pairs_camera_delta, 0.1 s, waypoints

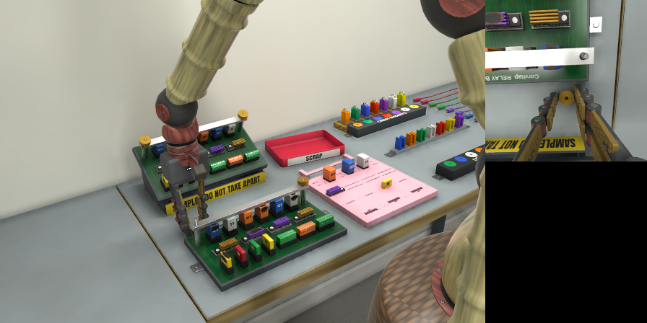R -110 137 978, 7 89 46, -86 29 -43, 30. Base. Camera 589, -6 -89 -46

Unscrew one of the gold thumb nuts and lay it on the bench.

position x=+0 y=-1 z=+0 rotation rx=+0.0 ry=-0.1 rz=+0.0 grip=+5 | base forward=+0 left=+0 turn_left=+0.0
